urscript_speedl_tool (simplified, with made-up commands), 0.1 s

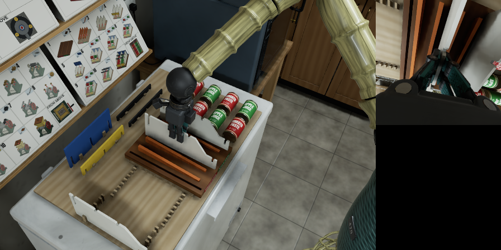R 3 918 764, -3 100 2, 51 0 86, 5. Camera 1884, 3 75 66, 100 -4 0

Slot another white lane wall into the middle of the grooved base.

speedl(in_tool([0.011, 0.002, 0.020, 0.03, -0.04, 0.00]), a=5)
rq_move(255)
